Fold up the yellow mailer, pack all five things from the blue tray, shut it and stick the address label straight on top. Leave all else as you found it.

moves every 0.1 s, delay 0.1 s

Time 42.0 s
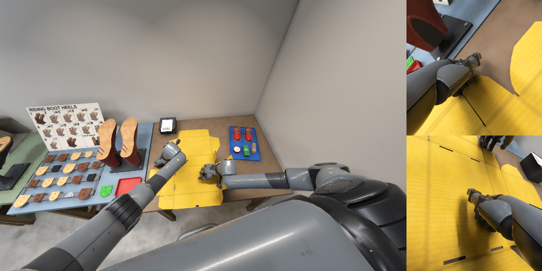C551 R512700328513599493417515553000t567595580i527581605m506579608r484579606e594600288 L445696349520598497596480483000t567405579i527419605m506411611r484421606e441610265 E483552

Rm500513507 L507483503m500508499
Rm500514507 L510481504m500509499
Rm500515507 L513479504499500497500m500510498
R502512497m500517507 L518478505499500494500m500511498
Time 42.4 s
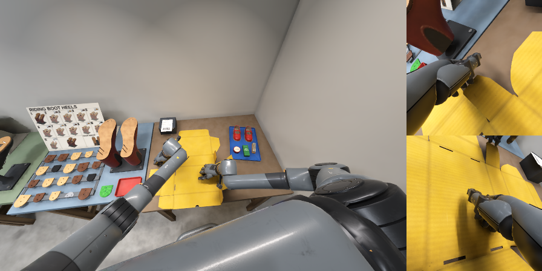C551 R512699328513599493417515554000t567595580i527581605m506579608r484579606e594600288 L447689350520598497596480483000t567405579i527419605m506411611r484421606e440611264 E483552

Rm500518507 L523480505499501493500
Rm500519508 L526485504498501493500m500508500
Rm500520507 L528490504498501494500
L527497502499505498500m500501502
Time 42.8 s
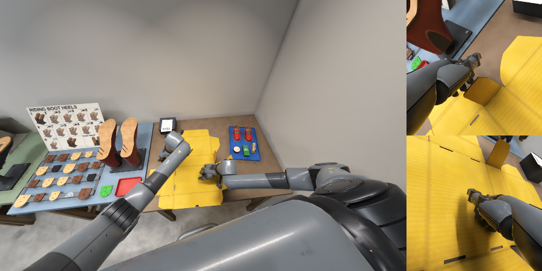C551 R511699328513599493417515553000t567595580i527581605m506580609r484579606e594599289 L458679351529596495594471483000t567405579i527419605m506422608r484421606e441611264 E483552

Rm500520507 L527503501500510502500m500499503
Rm500521507 L524511498501516505500m500497503e504501499
L521518496502522507500m500495503
Rm500521506 L518523498503526508500m500495502
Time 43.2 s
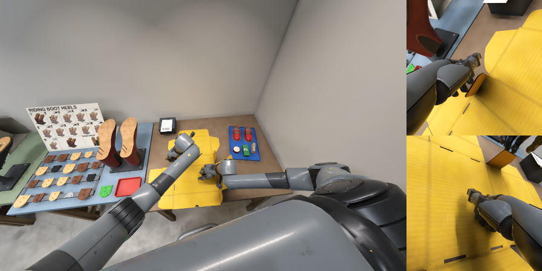C551 R511699328513599493417515553000t567595580i527581605m506581609r484579606e594599289 L468682350520598491589479461000t567405579i527420604m506420611r484421606e443611263 E483552

Rm500521506 L517526500504530507500m500496500
Rm500522506 L515526498506531506500m500497499
L512526496506529506500
Rm500522506 L508525496505522504500
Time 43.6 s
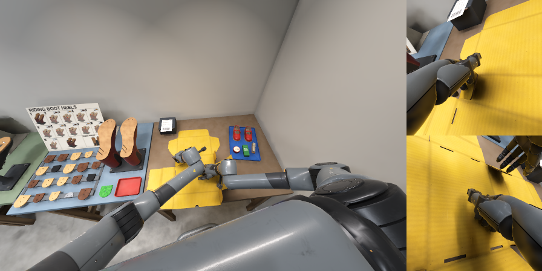C551 R512699328513599493417515553000t567595580i527581605m506581609r484579606e594599289 L475693348505600494565492425000t567405579i527419605m506415611r484421606e442613260 E483552

Rm500523506 L505522498504515502500
L501515500502507501500
L499506502
Rm500523505 L498488502498496498500e491499500
